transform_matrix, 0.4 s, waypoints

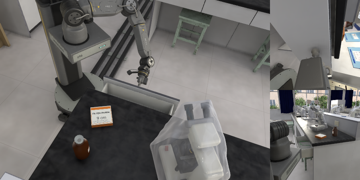R 528 123 87, 50 -79 -34, 18 -29 94, 40. Camera 1067 -474 1094, -43 46 -78, 64 76 9
matrix: 0.844 0.184 0.504 0.528 0.537 -0.292 -0.792 0.123 0.002 0.939 -0.345 0.087; gripper: 0.040

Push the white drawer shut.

matrix: 0.845 0.183 0.503 0.574 0.535 -0.292 -0.793 0.047 0.002 0.939 -0.344 0.087
